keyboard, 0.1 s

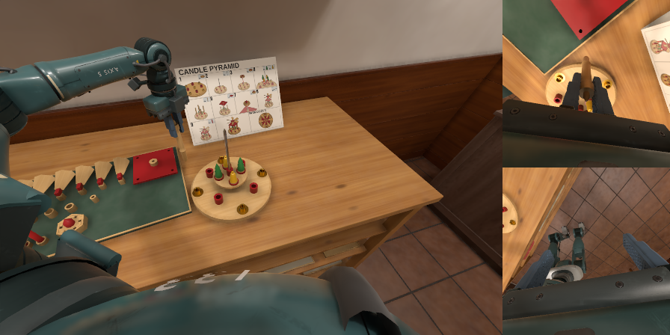R 402 23 138, 0 100 0, 92 0 -39, 110. L -224 361 504, 0 100 -1, 47 1 88, 18. Base. Head 23 46. Camera 558, 0 72 70, 100 0 0

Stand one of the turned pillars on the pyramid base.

L> d29 r2 w2 x8
